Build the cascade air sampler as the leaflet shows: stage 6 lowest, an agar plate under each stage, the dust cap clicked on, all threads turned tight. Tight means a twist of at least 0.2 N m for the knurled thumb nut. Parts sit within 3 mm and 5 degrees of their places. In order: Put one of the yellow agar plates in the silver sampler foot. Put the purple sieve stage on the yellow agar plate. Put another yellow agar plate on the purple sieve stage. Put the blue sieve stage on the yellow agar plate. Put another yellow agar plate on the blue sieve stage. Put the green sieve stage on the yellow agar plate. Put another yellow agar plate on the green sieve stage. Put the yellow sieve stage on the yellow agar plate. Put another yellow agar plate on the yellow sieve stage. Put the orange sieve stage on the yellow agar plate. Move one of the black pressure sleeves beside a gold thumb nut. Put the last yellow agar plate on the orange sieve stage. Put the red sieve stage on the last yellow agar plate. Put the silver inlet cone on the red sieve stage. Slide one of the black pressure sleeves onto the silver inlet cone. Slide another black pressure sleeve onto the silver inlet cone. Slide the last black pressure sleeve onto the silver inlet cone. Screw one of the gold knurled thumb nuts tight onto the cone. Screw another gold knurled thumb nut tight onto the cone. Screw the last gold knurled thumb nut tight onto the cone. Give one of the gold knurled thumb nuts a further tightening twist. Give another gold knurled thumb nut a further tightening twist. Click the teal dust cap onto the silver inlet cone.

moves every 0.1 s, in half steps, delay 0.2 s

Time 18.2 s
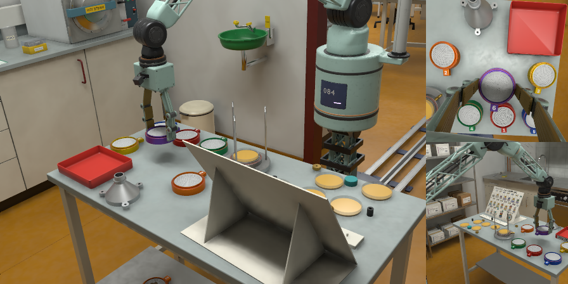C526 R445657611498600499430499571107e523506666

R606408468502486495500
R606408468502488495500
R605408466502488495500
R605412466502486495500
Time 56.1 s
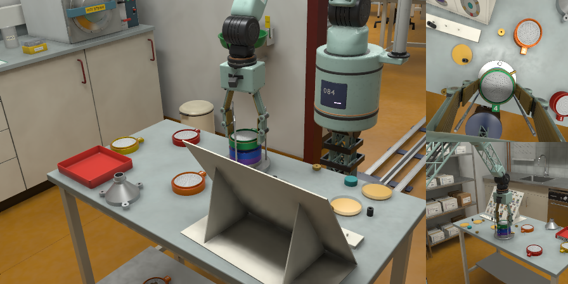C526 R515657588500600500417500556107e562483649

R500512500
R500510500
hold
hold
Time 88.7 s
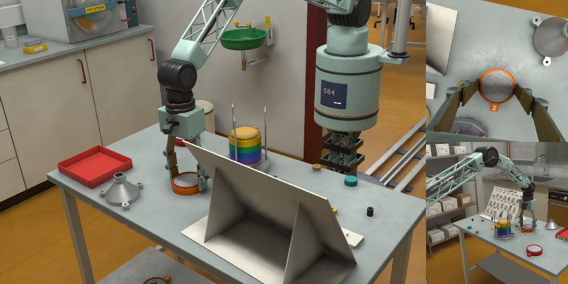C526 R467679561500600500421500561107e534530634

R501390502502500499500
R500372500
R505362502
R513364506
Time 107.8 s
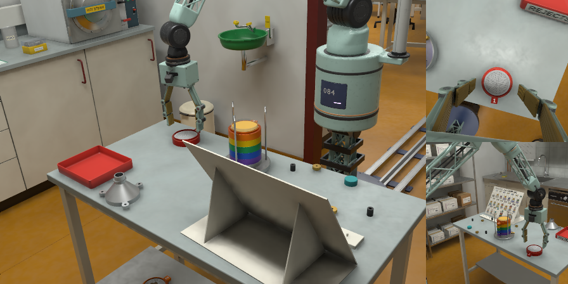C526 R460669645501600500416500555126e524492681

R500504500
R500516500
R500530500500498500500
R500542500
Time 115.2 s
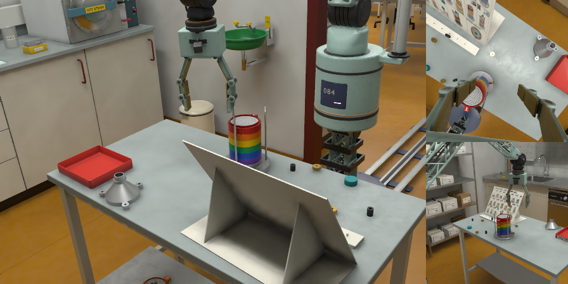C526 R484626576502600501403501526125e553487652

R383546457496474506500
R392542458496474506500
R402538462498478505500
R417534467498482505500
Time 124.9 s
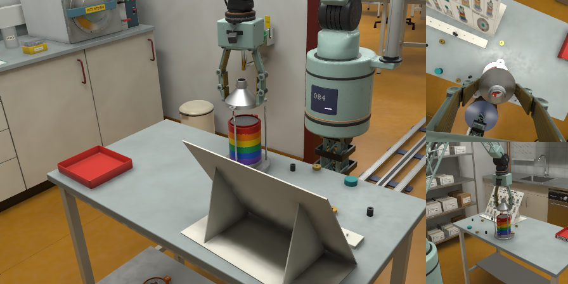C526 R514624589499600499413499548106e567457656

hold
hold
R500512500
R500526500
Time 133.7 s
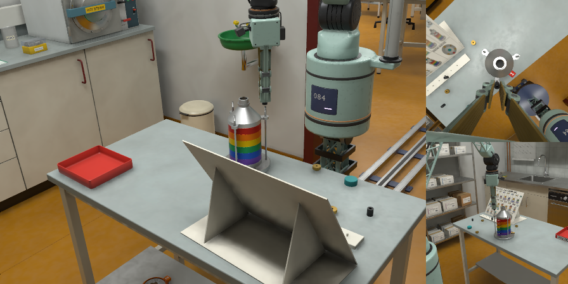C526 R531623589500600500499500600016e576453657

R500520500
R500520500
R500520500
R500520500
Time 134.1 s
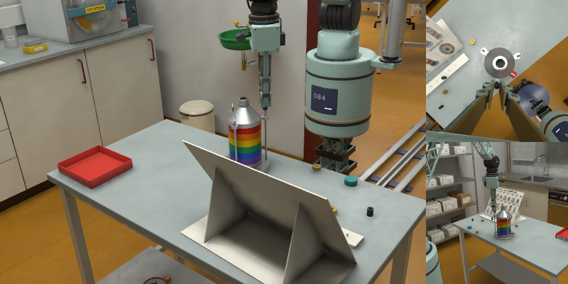C526 R532627589500600500499500600016e575454654

R500520500
R500520500
R500518500
hold
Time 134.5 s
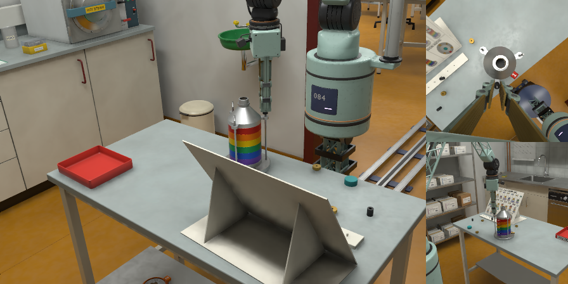C526 R532631588500600500499500600016e573456652

hold
hold
R500500500500500500512
hold
hold
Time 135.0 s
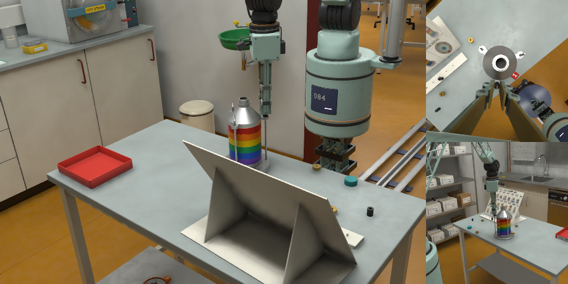C526 R532633589500600500499500600016e573457651

hold
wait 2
R500484500
R500462500
R500426496
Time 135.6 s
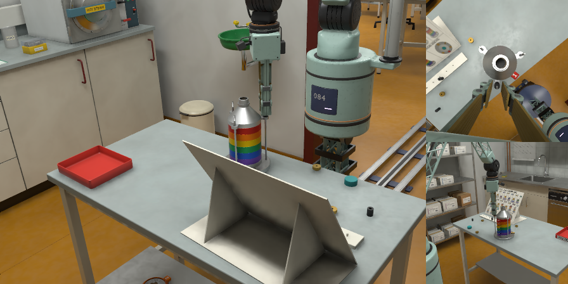C526 R532633588500600500499500600028e573457651

R504406481500496500503
R511418444502482499500
R520452407502466499503
R525498379502458499500
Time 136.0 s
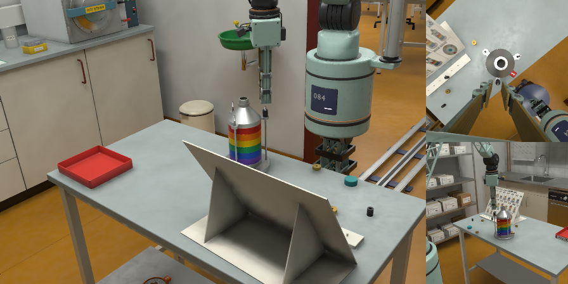C526 R532623588499600500499500600028e577452657

R526524377501456497500
R526542377499456498500
R524552377497454499504
R525554381496454500500
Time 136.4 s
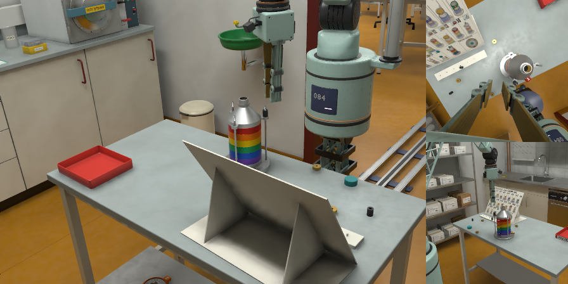C526 R536616566500600501472499596031e579457646

R523556382496454500500
R525556381494456500500
R525558381494456500504
R524568388494454500500
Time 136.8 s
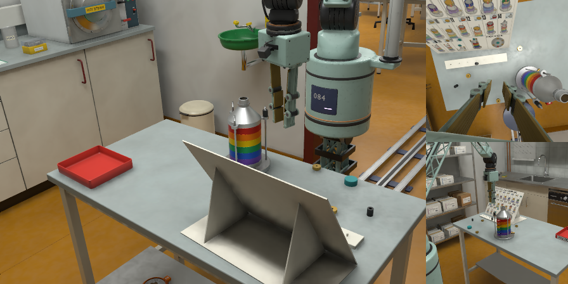C526 R541626542500600503443498582035e579471627

R521580398494456500500
R517600427494470500500
R509614456
R504612481
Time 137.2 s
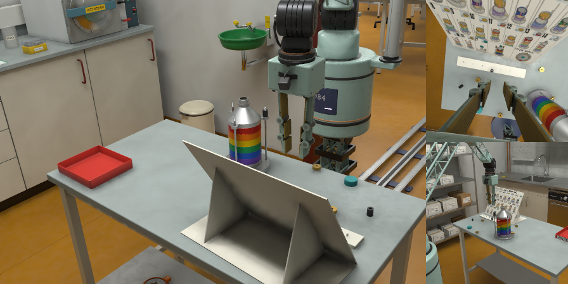C526 R545639520500600502420499561039e579489610

R502594493
R502564499
R502542499
R501522502
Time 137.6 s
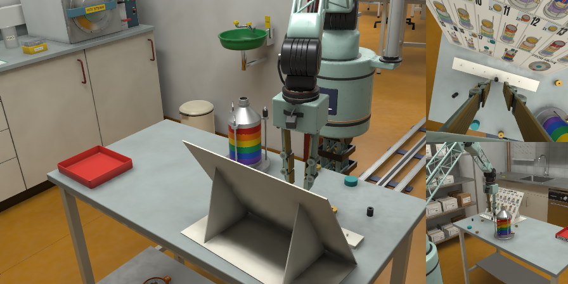C526 R547660514500600502417499556039e577502600

hold
hold
hold
R501514497
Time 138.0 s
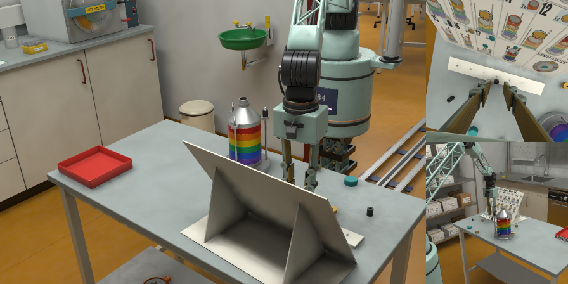C526 R547665514500600500417500556039e577504598

R500530496
R501542497
R500540500
R500532500
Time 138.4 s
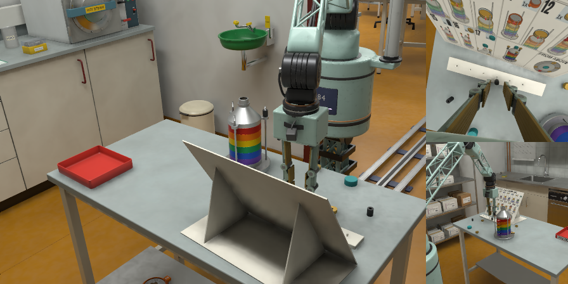C526 R547668514500600500417500556039e576506598

R499522498500500500469
R500510500
hold
hold
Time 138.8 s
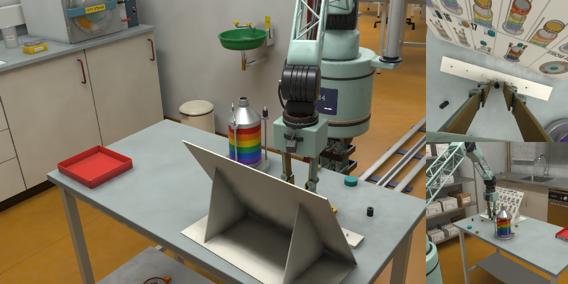C526 R547675513500600500417500556037e576510595

hold
hold
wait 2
R500484500
R498464501
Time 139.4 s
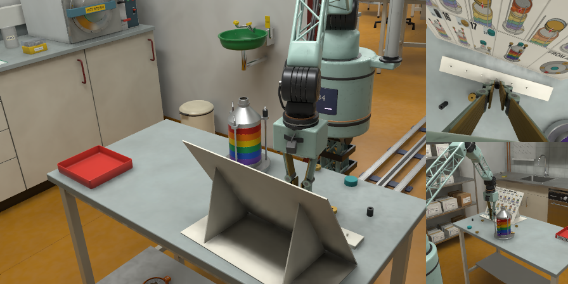C526 R547675514500600500417500556015e576510595

R494440507
R487428518
R471418543502498499500
R455410568502496499500
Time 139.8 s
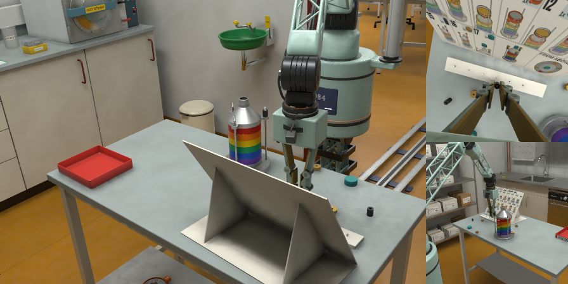C526 R546667514500600499417500556015e576506598

R442410584
R438414590504496499500
R436418591
R436418591506496500500
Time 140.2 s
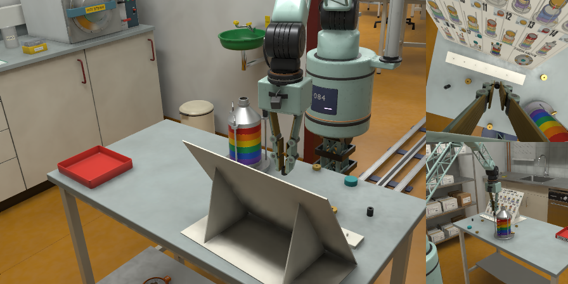C526 R537649528500600498416501554015e574490610

R437418593504496500500
R436424595504496500500
R433434598504496500500
R429446600
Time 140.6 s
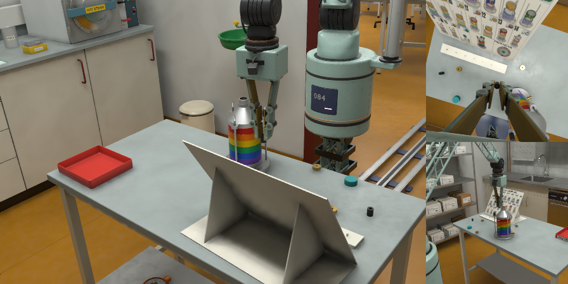C526 R524632547500600498414501552015e569476627

R436464595504496499500
R444478583
R458492559504498500500
R474498538
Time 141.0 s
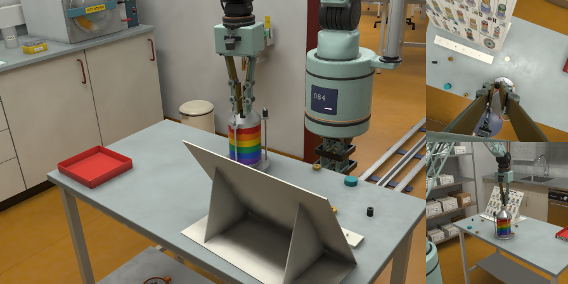C526 R513623564500600498413501550015e565465643

R487502518
hold
hold
R499500498
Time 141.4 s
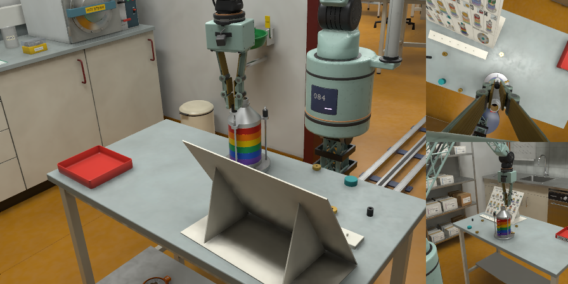C526 R506621574500600499413501549015e562463648

R500502500
R500508500
R500518500
R500522500
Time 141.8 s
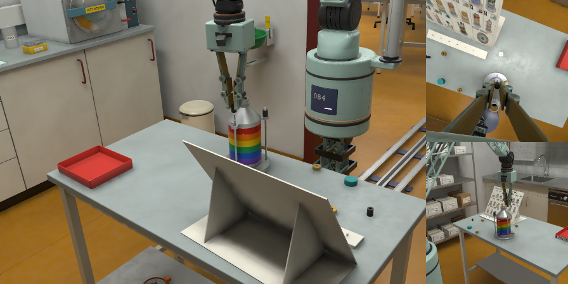C526 R506622573500600500413500549015e562464647

R500524500
R500524500
R500526500
R500526500
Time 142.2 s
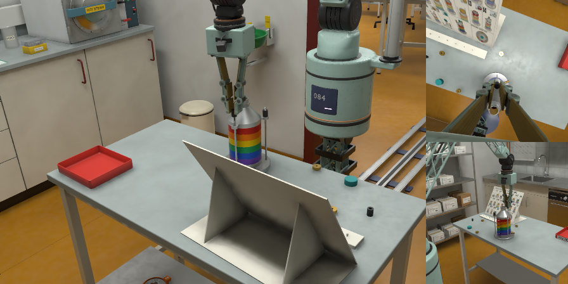C526 R506626574500600500413500549015e561465646

R499522498
R499522498
R500520500
R500514500
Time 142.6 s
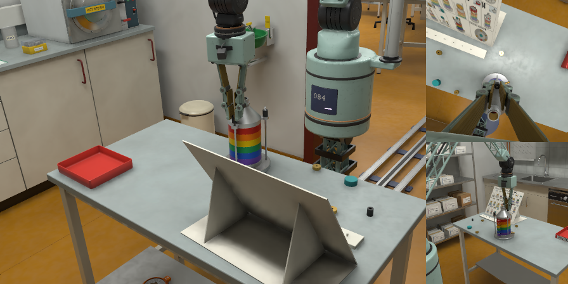C526 R506631574500600500413500549015e559467644

hold
R500500500
hold
R500500500500500500513
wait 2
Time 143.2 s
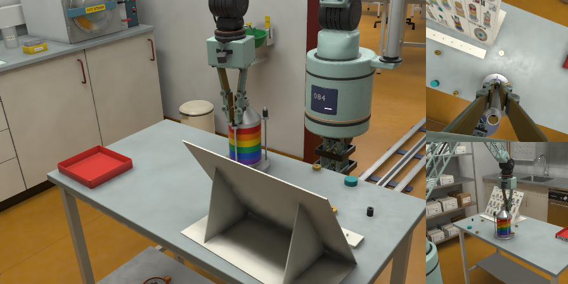C526 R506633574500600500413500549015e558469643

hold
hold
hold
R500484500
R500460500
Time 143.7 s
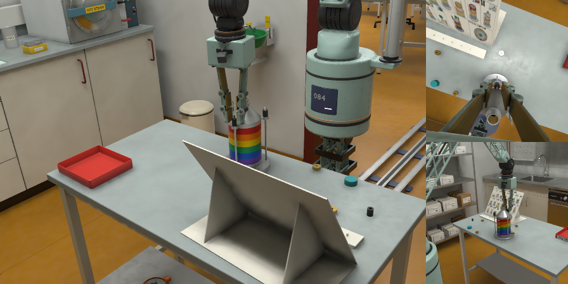C526 R506633574500600500413500549028e558468643

R500422500
R503400497
R523398483500496500500
R547422465502494499503
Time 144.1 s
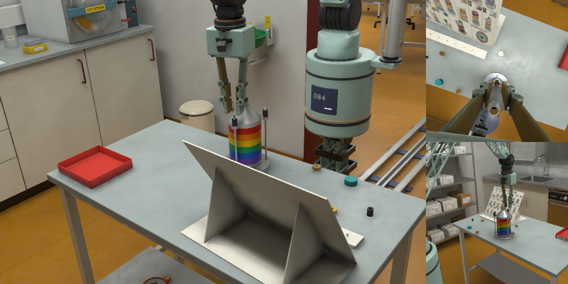C526 R506623573500600499413500549028e561465646

R573478449502492499503
R587530437502490499500
R596562431502488499500
R597564429499488498500
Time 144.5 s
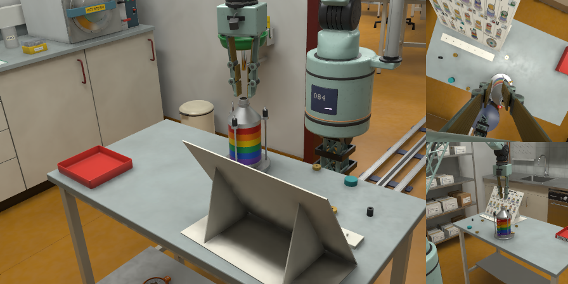C526 R517611566499600499411500545031e570459649

R597560433499490498500
R597560433497490499503
R596562431497488499500
R595562434497488499500
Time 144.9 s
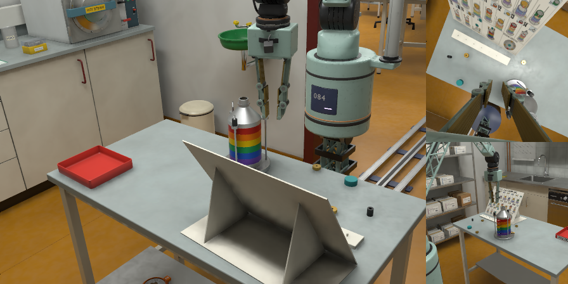C526 R536624552499600501408499538031e576465636

R595562434497490497500
R597562433497490497500
R596560431497490497500
R596562431497488499504
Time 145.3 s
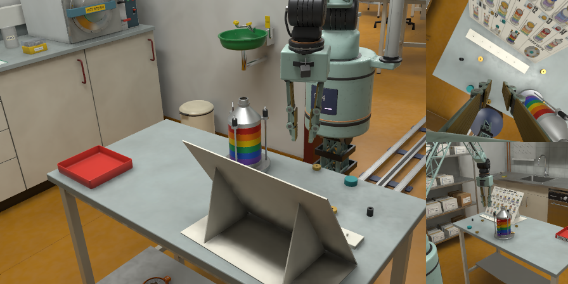C526 R556637538499600501405499531034e585473623

R596562431497488499500
R597562433495488498505
R595562434495490498500
R590564438497490497500
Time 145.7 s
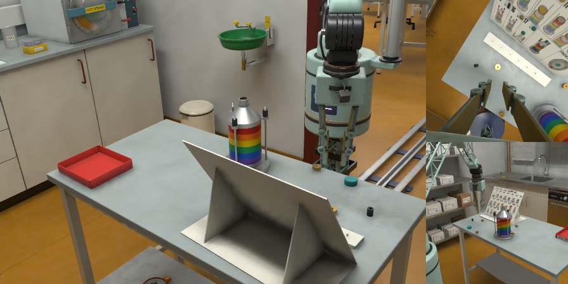C526 R575649524499600502403499524039e594484609

R576564446497490497500
R555562460
R532550477495496498500
R513534489
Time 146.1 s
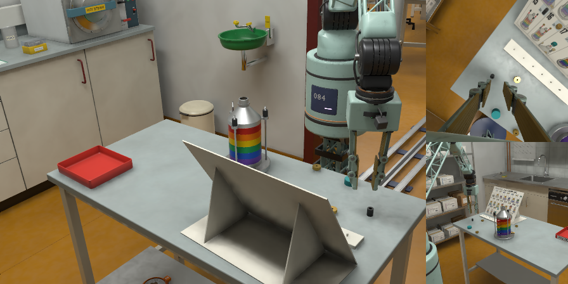C526 R592662513499600502401499517039e604496598

R503518497
hold
hold
hold
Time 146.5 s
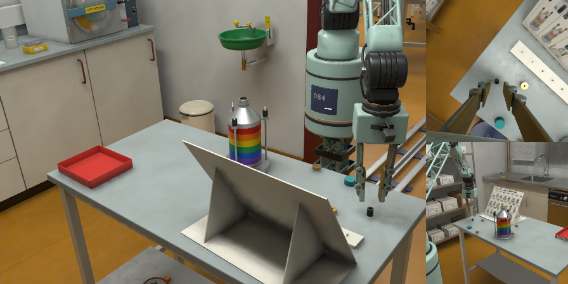C526 R595668510500600501401500516039e606501594

R501514497
R501528497
R501540497
R500540500
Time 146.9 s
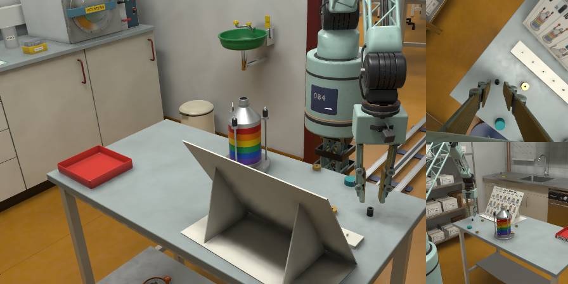C526 R595670510500600500401500516039e606501593

R500532500
R500522500498500501470
R500510500
hold
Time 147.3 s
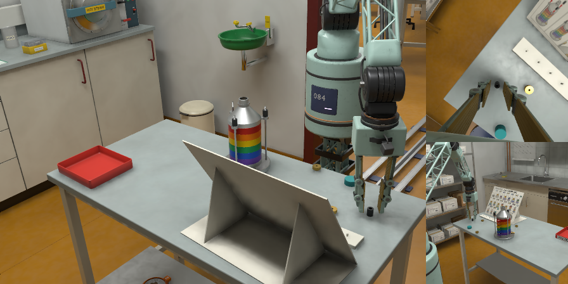C526 R595677510500600500401500516039e605507590

hold
hold
hold
hold
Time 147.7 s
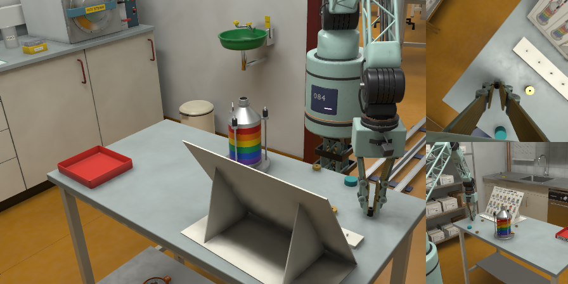C526 R595678510500600499401500516016e605507590

R500500500500500500493
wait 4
R500484500
R500466500
R496444506
R486434514
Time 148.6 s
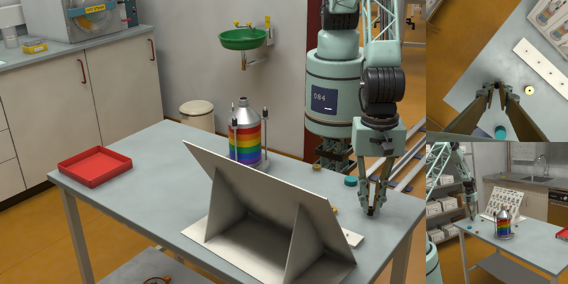C526 R595676510500600499401500516016e605506590

R464424540502492499500
R440422561502484499500
R424426576504482499500
R420430582504482499500
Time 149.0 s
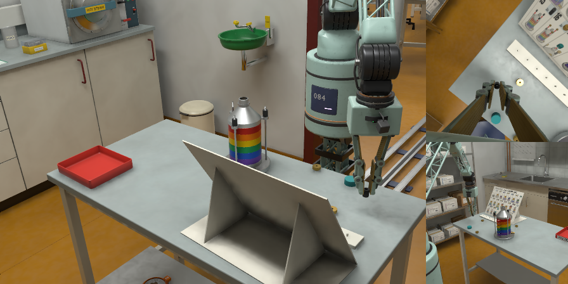C526 R592664513500600499401500514016e604496597

R419434584506482500500
R417434585505482502500
R418434583505482502500
R419434584505482502500
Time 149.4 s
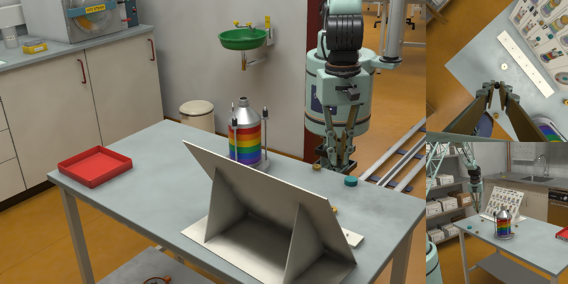C526 R574648532501600498400501499016e595481612

R419434584504480500500
R418436583504480500500
R416434583505482502500
R416434583505482502500
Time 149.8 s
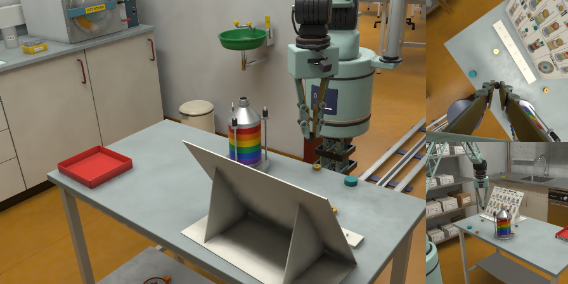C526 R558635549501600497401500485016e587468627

R419434584505482502500
R416436583504482500500
R415442586504482500500
R414450588505480502500
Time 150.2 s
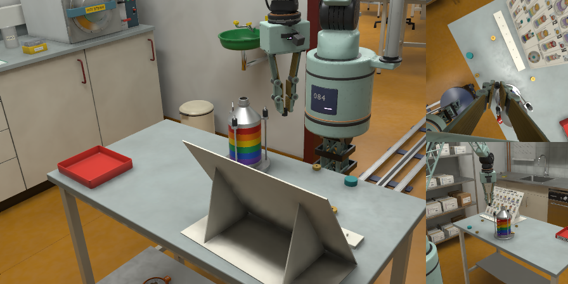C526 R542621566500600498404500473016e582458644

R411462592505480502500
R409472592505482502500
R405490594504482500500
R411508592505482502500
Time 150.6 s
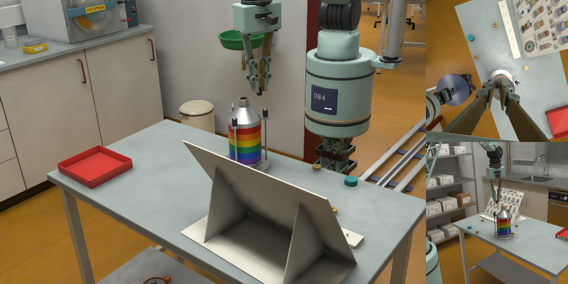C526 R524611584501600498409500460016e576452658

R427536573503486503500
R450554549503492503500
R473554525
R491538510
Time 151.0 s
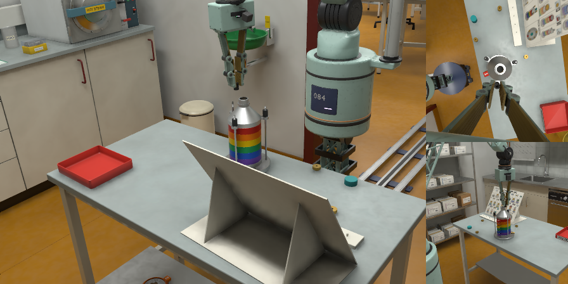C526 R508614601502600498413501450016e567451667

R499520503501498504500
R500508500
hold
hold
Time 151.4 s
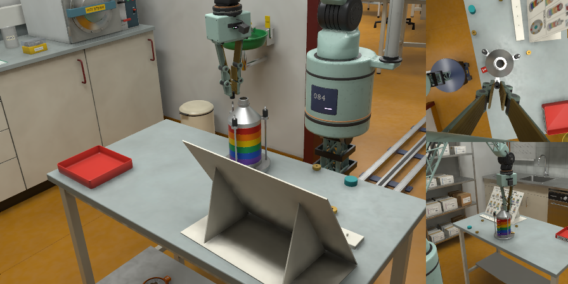C526 R506621603500600500414500449016e563454664

R500508500
R500514500
R498520501
R500520500
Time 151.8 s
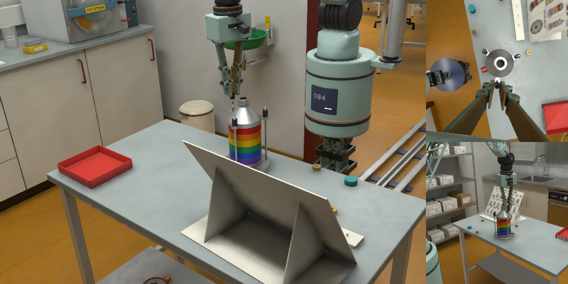C526 R506622603500600500414500449016e563454664

R500520500
R500520500
R499524498
R499522498
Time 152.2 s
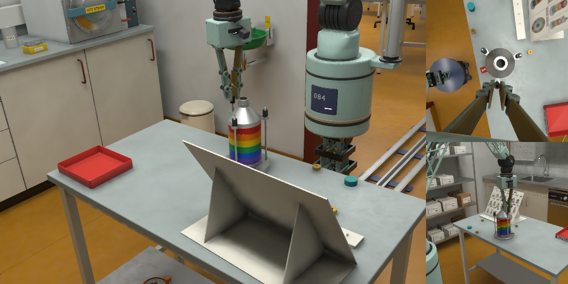C526 R506626603500600500414500449016e561456662

R499520498
R499520498
R499520498
R499516498
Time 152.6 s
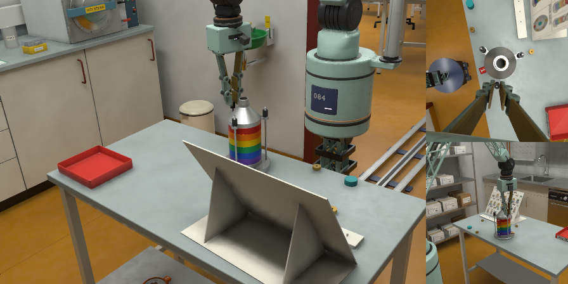C526 R506630603500600500414501449016e559458660

R499510498
hold
hold
R499500498
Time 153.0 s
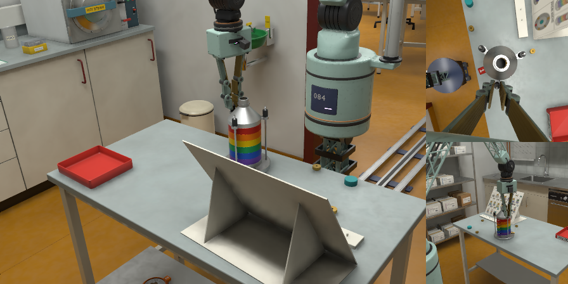C526 R506633603500600500414501449016e558459659

R499500498498500501512
hold
R500500500
hold
hold
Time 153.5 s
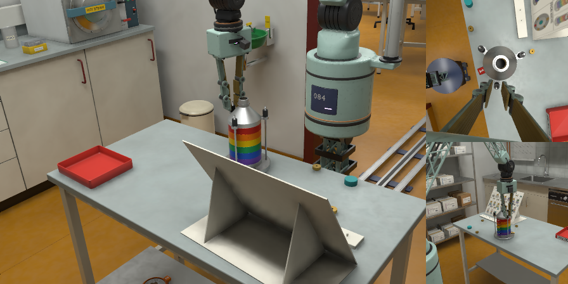C526 R506633603500600500414500449028e558459659

hold
R500482500
R499460498
R497426493
R494406479502500499504
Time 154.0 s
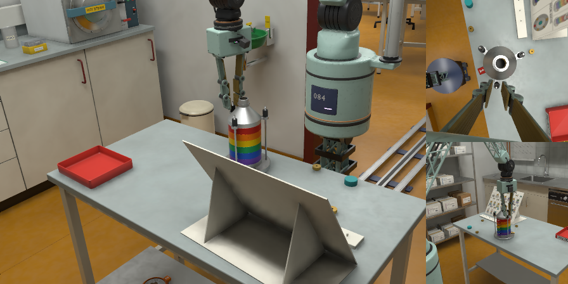C526 R506631603500600499414500449028e559458660

R485418444502496499500
R473452406502490499507
R465498381502488499500
R464526379502488499503
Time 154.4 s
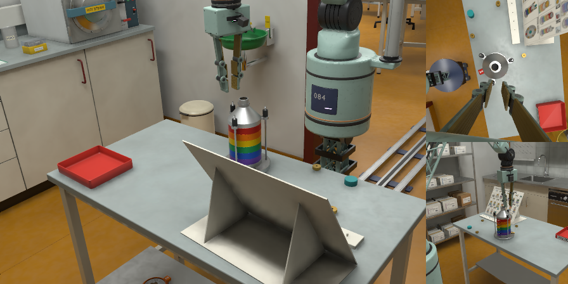C526 R504614595500600499415499447034e564453664

R467554386498488501500
R469572392496488501504
R472586399496488501500
R473592406496488501503
